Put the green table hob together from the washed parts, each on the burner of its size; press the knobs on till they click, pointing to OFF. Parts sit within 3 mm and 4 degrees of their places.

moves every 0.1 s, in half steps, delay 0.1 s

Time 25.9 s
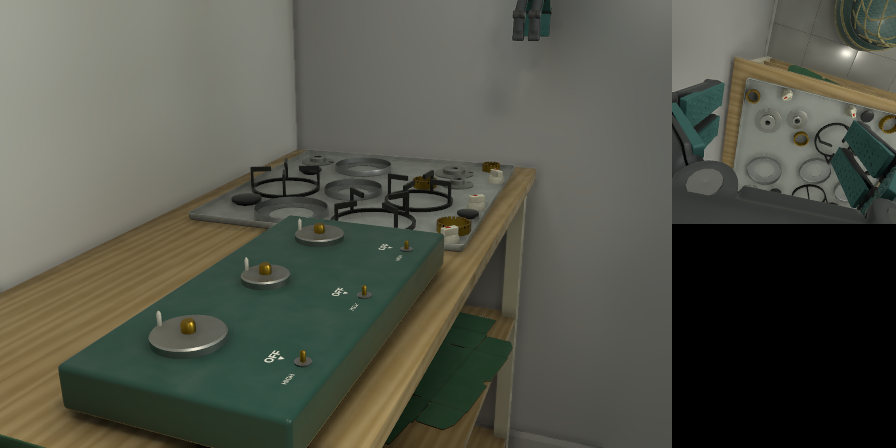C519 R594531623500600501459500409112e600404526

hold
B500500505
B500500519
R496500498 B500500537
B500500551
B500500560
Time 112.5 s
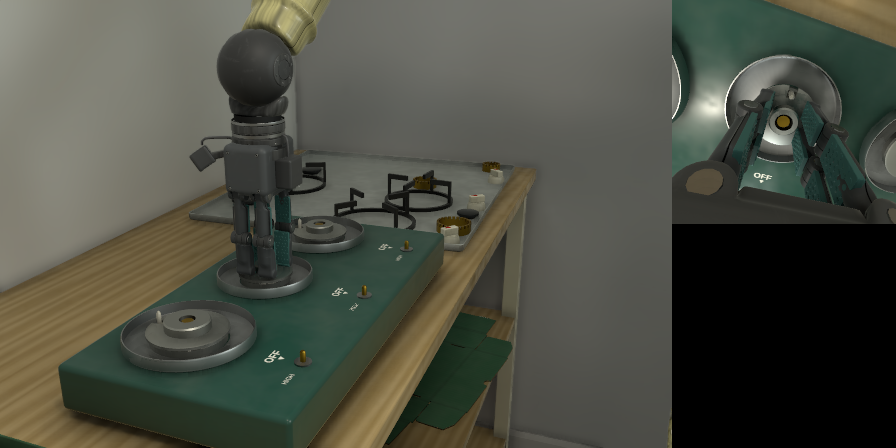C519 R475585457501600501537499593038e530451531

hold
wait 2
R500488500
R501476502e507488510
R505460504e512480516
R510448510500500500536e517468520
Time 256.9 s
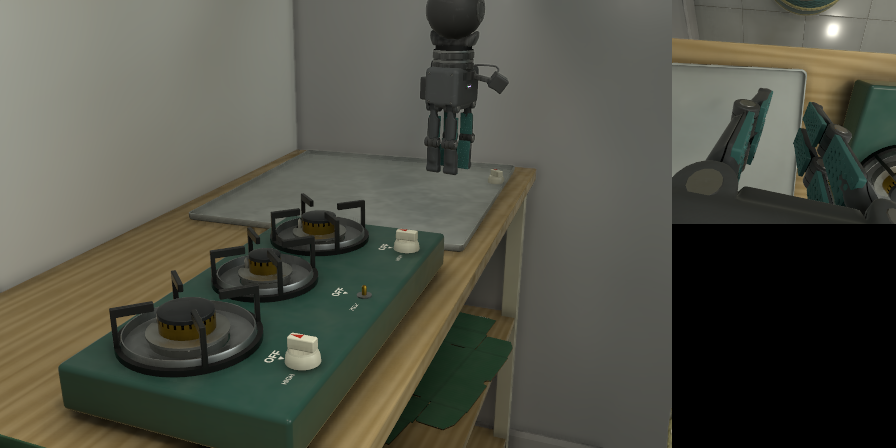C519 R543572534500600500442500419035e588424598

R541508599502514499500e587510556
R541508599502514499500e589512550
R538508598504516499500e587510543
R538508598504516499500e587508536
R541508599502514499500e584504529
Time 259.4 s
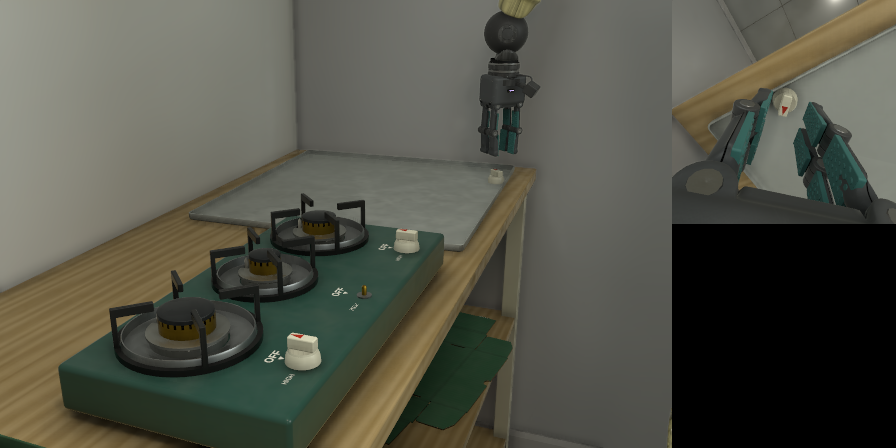C519 R581586623500600501409501459035e623417609

R497540500
R498532501
R500524500e485520510
R500518497e490516510
R500514497e488512504
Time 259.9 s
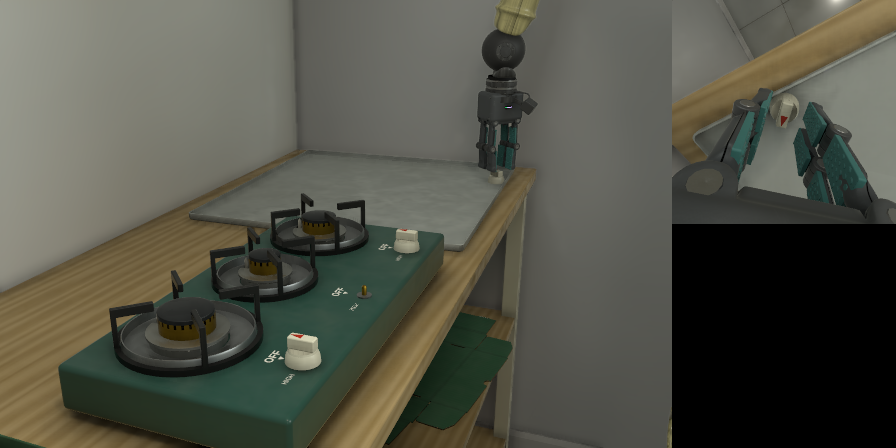C519 R580595623501600500409501458035e615424611

R500510500e488508501
R500506500
R500502497
hold
hold
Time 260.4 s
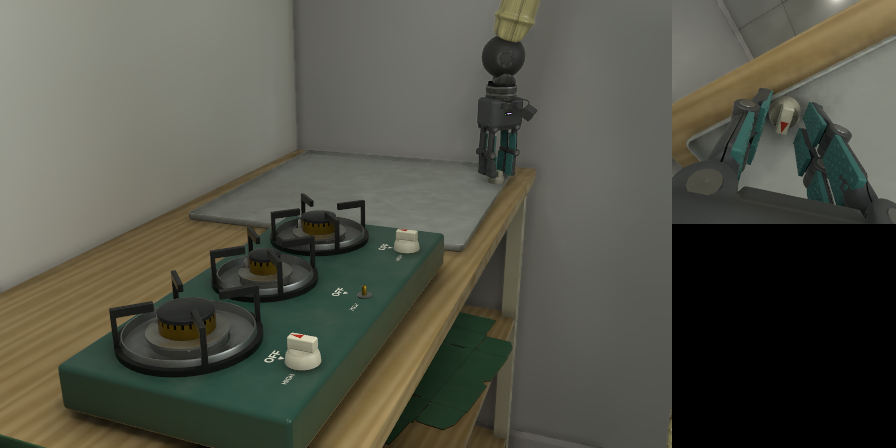C519 R580598623500600501409501458035e613426612

R500498500500500500465
hold
hold
R500500497
hold
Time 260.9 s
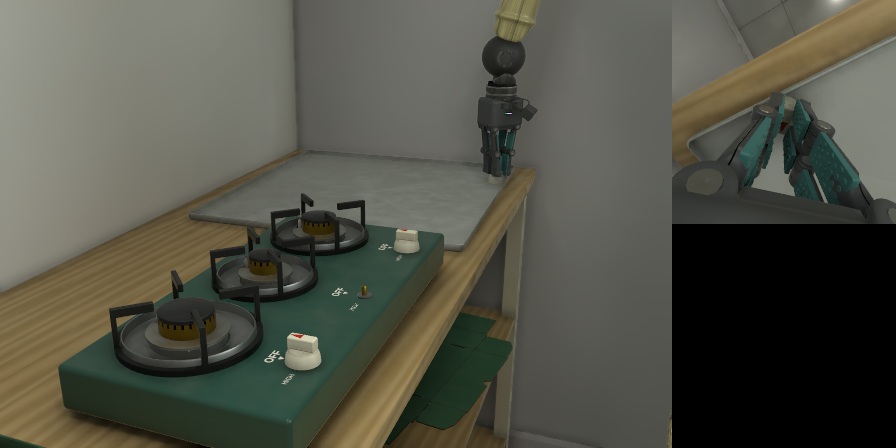C519 R581598623500600500409501458012e613426612

hold
hold
hold
R500488500
R500474497
R499456496
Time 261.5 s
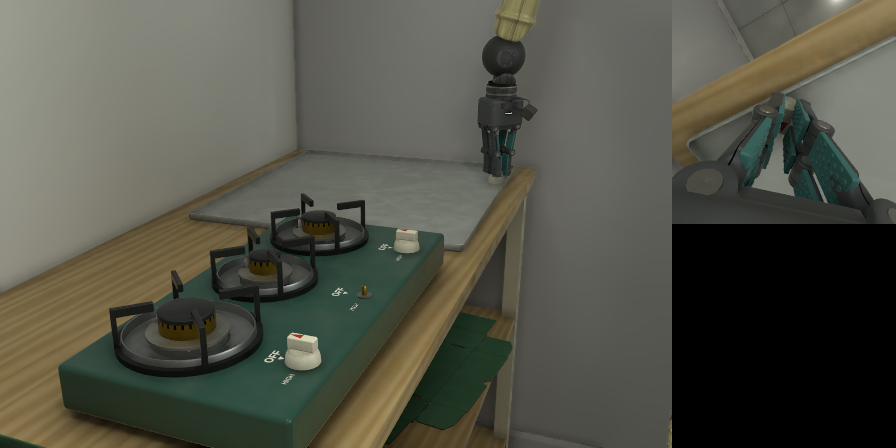C519 R580597623500600501409501458011e614425612

R497442490
R487434468500498500500e531452471
R475434444500494500500e513448459
R467444423500490500500e483450448
R461460407499488498500e459458446
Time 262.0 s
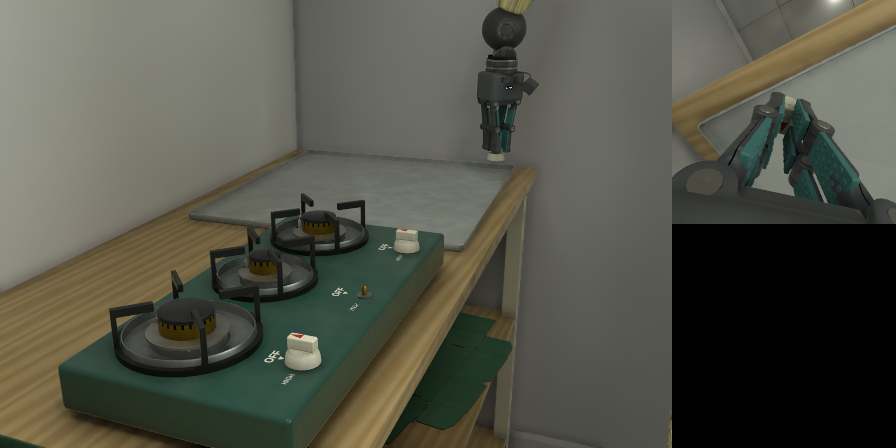C519 R578582617500600501410500456011e620413604

R458476400499488498500e443468445
R459484397500488500500e437474442
R459488397498488501500e433478440
R457490395498488501500e432482435
R457492395498488501500e435486433
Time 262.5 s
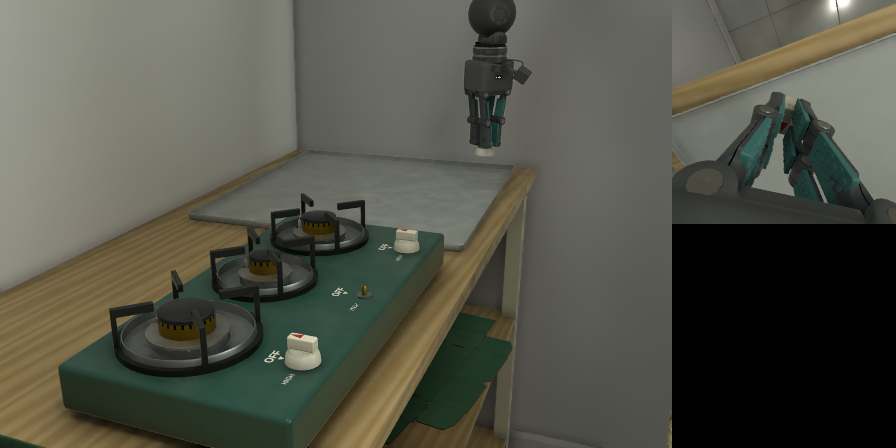C519 R568575593501600502415501447011e603403587

R457492395497486500500
R455492395497486500500
R457492395498488501500
R457492395498488501500
R456490396498488501500e462494439
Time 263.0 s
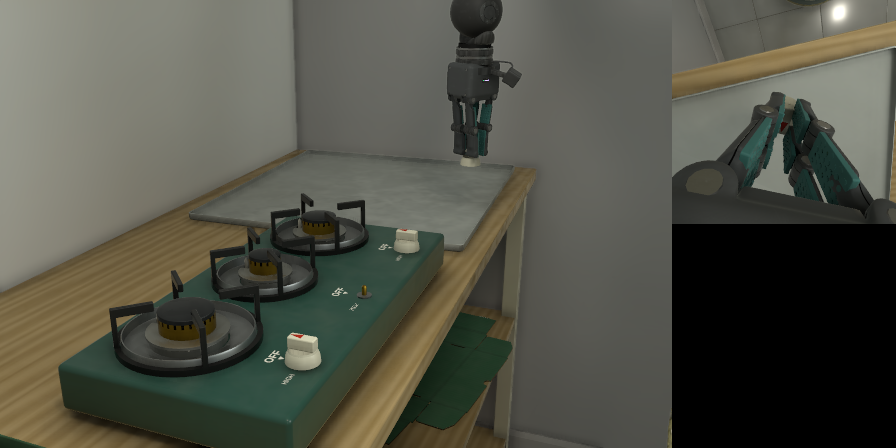C519 R555573563501600502423502436011e584400565

R457492398498488501500e468498444
R457492398498488501500e469498443
R456492396498486501500e472500446
R455490395498486501500e473500448
R456490396497488500500e475502451
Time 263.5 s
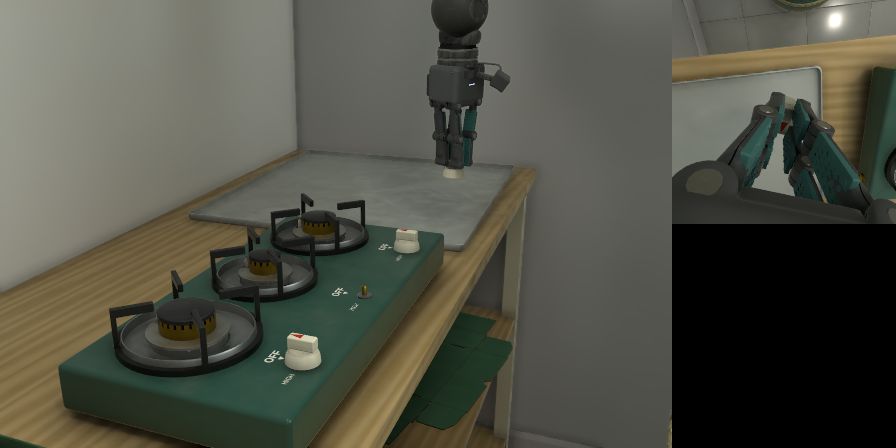C519 R543571535501600502431502428011e574398546

R456490396496488501500e476504453
R456492396497488502500e477508457
R456490396498488501500
R454490398498488501500
R456490396498488501500
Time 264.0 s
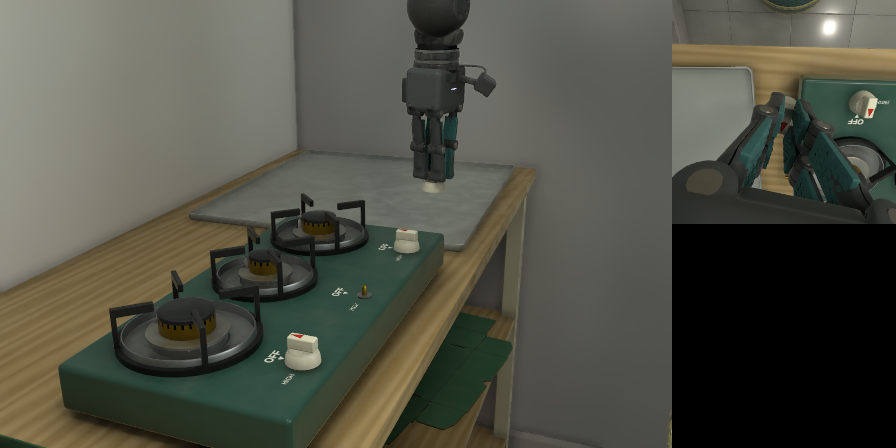C519 R533570510501600501439502421011e567400531

R456490396498486501500e475516461
R456490396498486501500e474520467
R455492399498488501500
R458494400498488501500
R459496404498488501500
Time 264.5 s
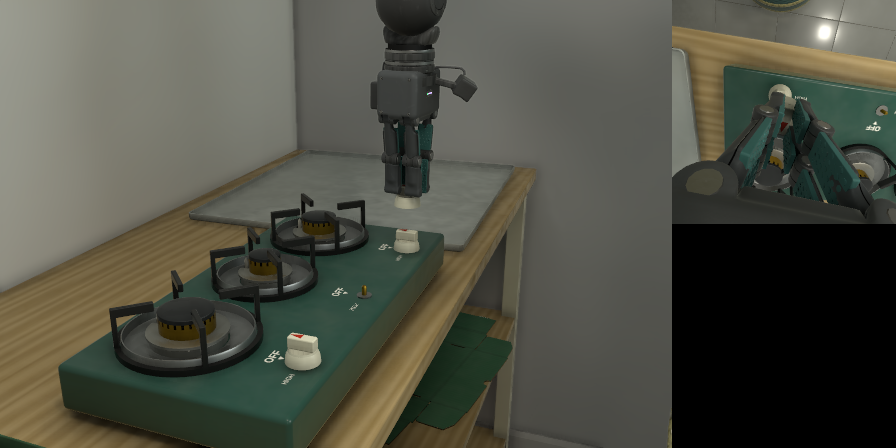C519 R521567482500600502450502414011e560404519

R464502415498488501500e472528468
R472512434498488501500e473530475
R480520455498490501500e475528476
R489522474500494500500e482522481
R496516488500496500500e487514489
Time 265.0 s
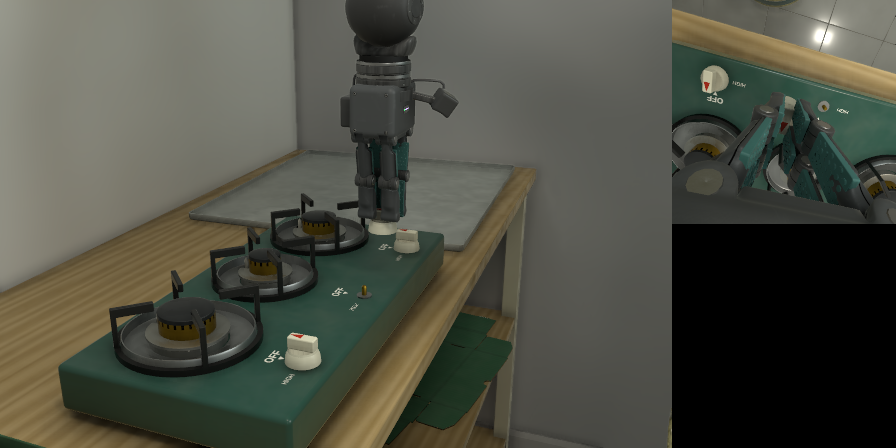C519 R511569459500600501460501408011e553411509

R499508498e494506495
R498502501e499500498
hold
hold
R496500488
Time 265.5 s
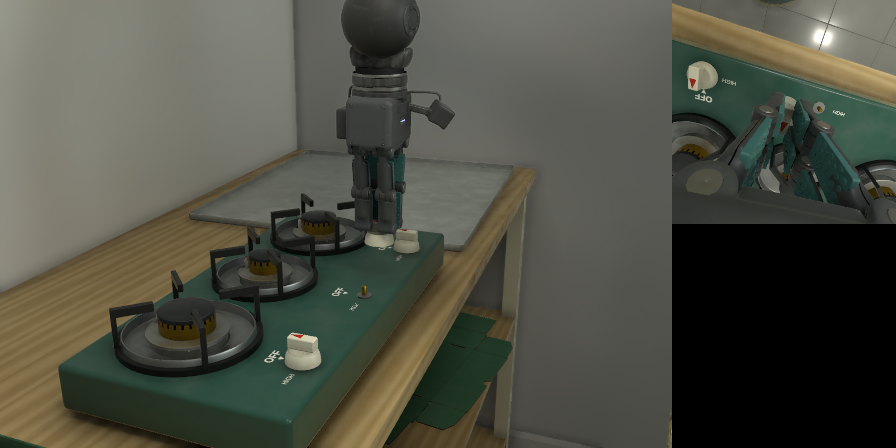C519 R510572457500600501462501408011e551413507

R491500474
R485504459
R480512451
R482524457
R487534468
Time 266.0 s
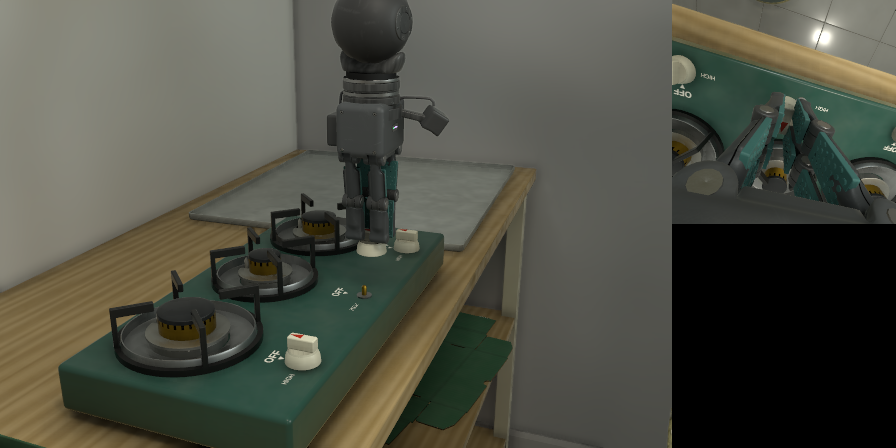C519 R507572451500600502462502408011e549416502

R494536482
R498534494
R500528500
R501522502
R500514500
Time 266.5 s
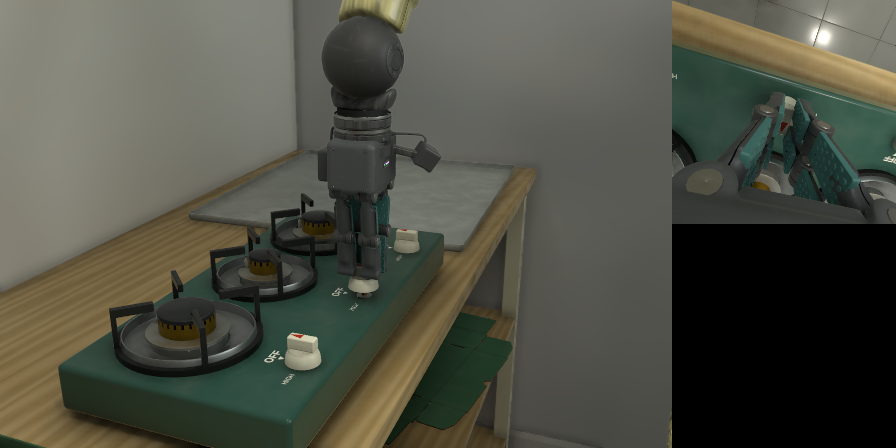C519 R505582445500600502462502408011e544423495

R500508500
hold
hold
R500510500e492510506
R500516500e490514503
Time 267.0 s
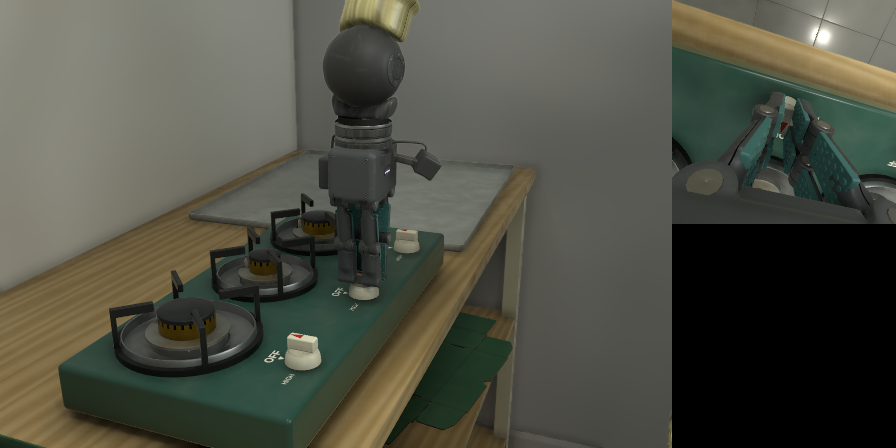C519 R505583445500600501462501408011e544423494

R500524500e491516494
R500530500e490518490
R500536500e490522485
R500538500e488522484
R500540500e488522484
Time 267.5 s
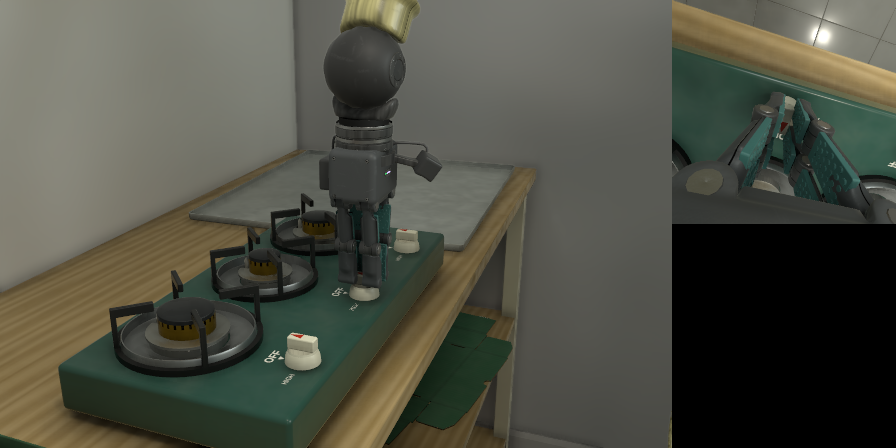C519 R505584445500600501462501408011e543424495

Re488522484
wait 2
R500530500
R500520500
R500512500
R500504500
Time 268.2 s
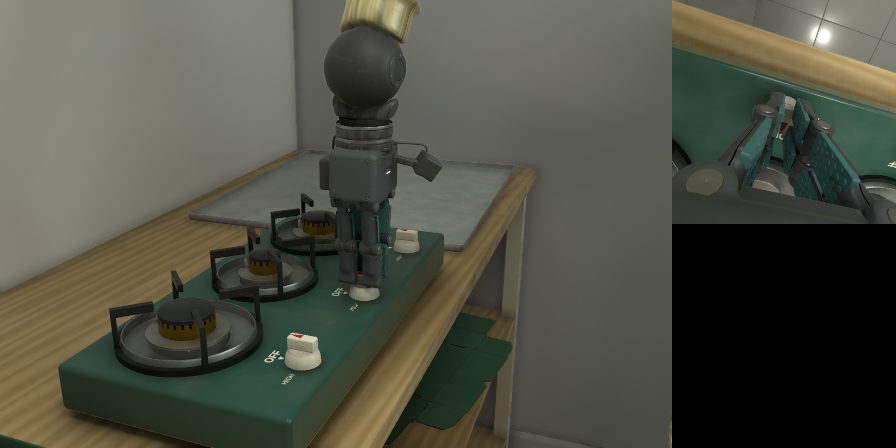C519 R505584445500600501462501408011e543424495

R500500500
R500496500
hold
hold
R500496500499500498512
hold
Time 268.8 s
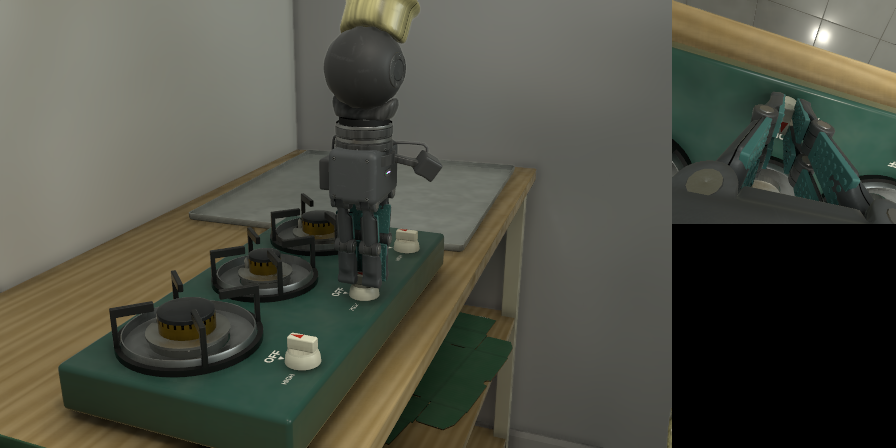C519 R505584445500600501462501408011e544424495

hold
hold
hold
hold
R500490500
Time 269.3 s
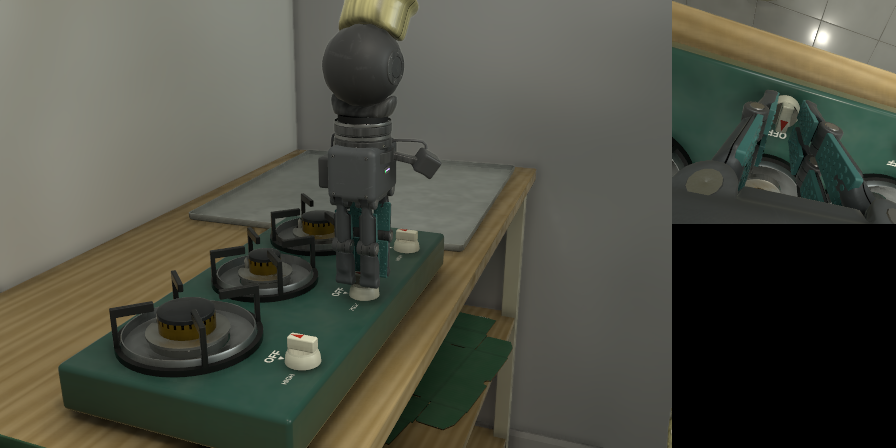C519 R505583445500600501462501408023e543424496

R500474500
R500456500
R500440500501500502540
R500422500500500500540e532456534
R502408499500500500540e535452546
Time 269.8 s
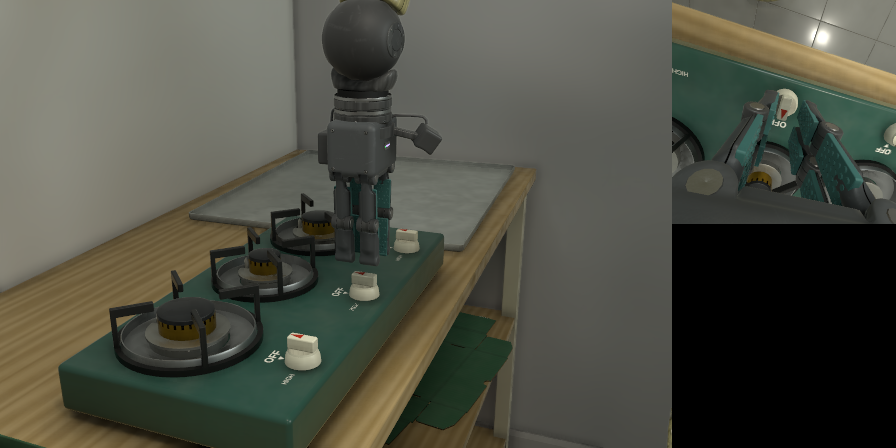C519 R505574445500600501462501408027e547418499

R501404502500500500540
R503408500502500499540
R503424498500500497540
R505444497499500498540
R506468498500500500540
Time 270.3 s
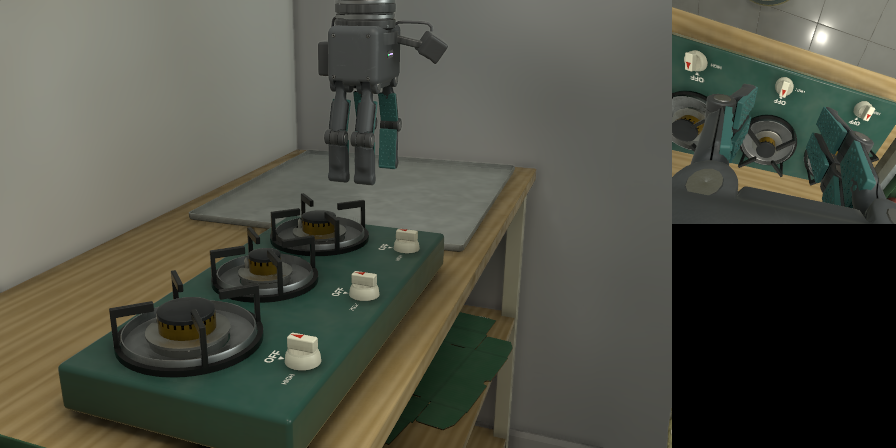C519 R506550445500600501462501408068e558405508

R509486499500500500524e507494507
R508496497
hold
hold
hold
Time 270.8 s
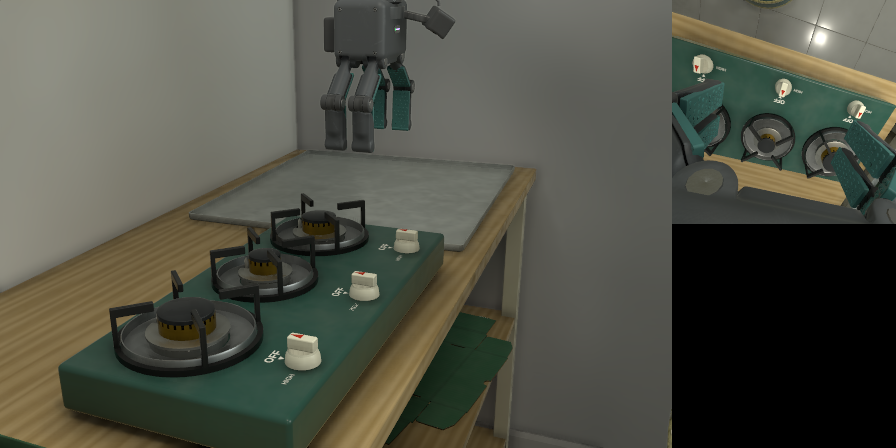C519 R507546444500600501462501408112e561403510

hold
hold
hold
hold
hold
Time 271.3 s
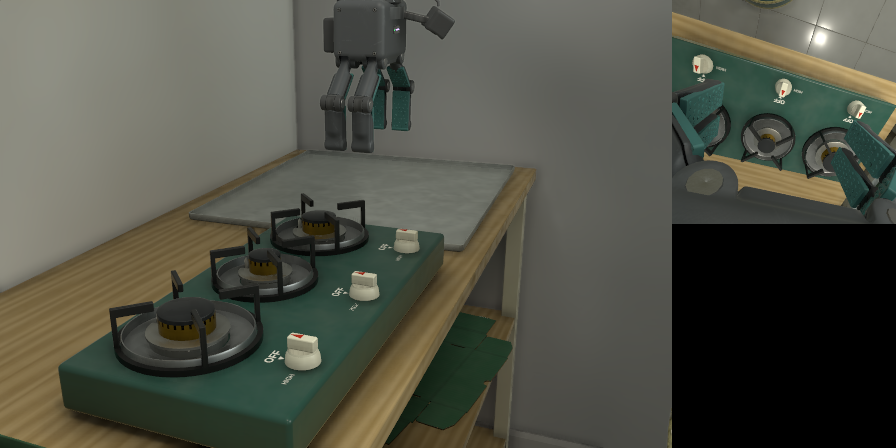C519 R507546444500600501462501408112e560403511

hold
